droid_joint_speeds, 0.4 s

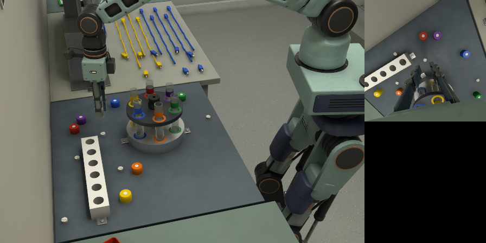R joints -12 59 -16 64 16 57 -3, 677 36 102, 3 0 -100, -4 -100 0, 30. Torso joints 422. Camera 463 1125 853, -2 -80 -59, -100 3 -1

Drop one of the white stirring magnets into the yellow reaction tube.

[0.04, 0.29, 0.01, -0.25, 0.05, 0.06, 0.18, 0.78, 0.000]
